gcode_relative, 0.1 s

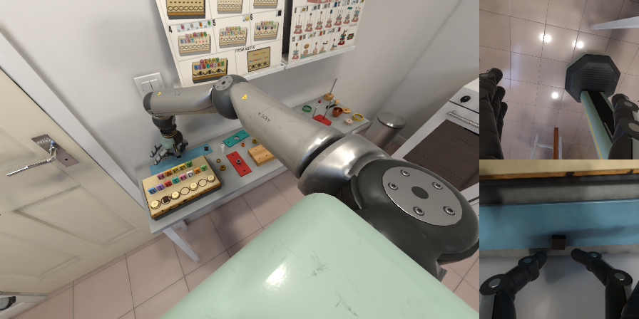R 735 -143 46, 23 -2 -97, 7 100 0, 28, tips 0 -23 145, 23 102 129, 0 22 147, -23 102 129. L 368 366 260, 0 0 -100, 0 -100 0, 126, tips 0 76 145, 23 -74 147, 0 -74 147, -23 -74 147. Base. Head -37 51. Camera 116 -45 661, 50 -39 -77, -61 -80 0

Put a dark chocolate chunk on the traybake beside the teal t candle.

T1 G91 G1 X0.2 Y0.0 Z-5.2 A0.0 B0.0 C0.0 S25.1
T1 M100 (thumb) 0.0 1.7 0.0
T1 M100 (middle) 0.0 -1.7 0.1
